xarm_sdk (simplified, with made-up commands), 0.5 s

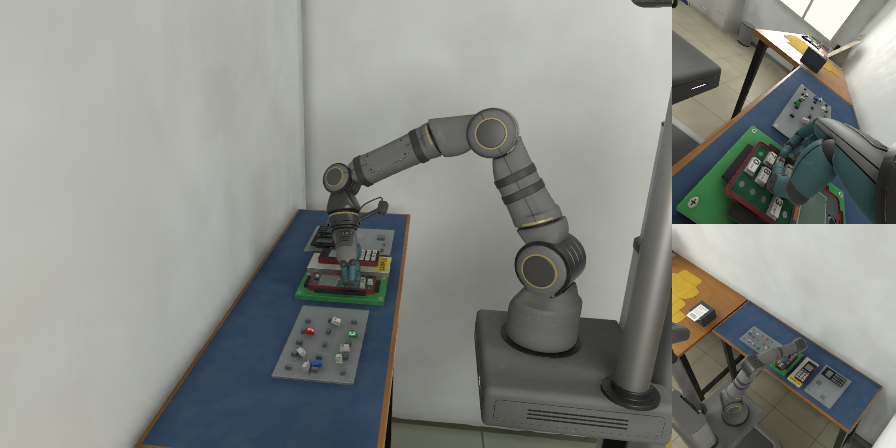R 421 5 24, -19 -6 -98, 3 100 -6, 4, tips 14 26 91, 15 48 92, 6 37 58. Base. Camera 277 1026 538, 17 -92 -35, -98 -18 0
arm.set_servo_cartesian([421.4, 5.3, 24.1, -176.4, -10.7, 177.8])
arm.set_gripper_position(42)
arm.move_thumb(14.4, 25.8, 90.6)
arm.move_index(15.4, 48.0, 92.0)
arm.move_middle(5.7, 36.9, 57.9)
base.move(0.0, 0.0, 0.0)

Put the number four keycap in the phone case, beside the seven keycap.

arm.set_servo_cartesian([421.1, 6.3, 24.0, -176.4, -10.8, 177.9])
arm.set_gripper_position(50)
arm.move_thumb(14.4, 24.8, 90.0)
arm.move_index(15.5, 49.0, 91.9)
arm.move_middle(5.7, 36.9, 57.8)
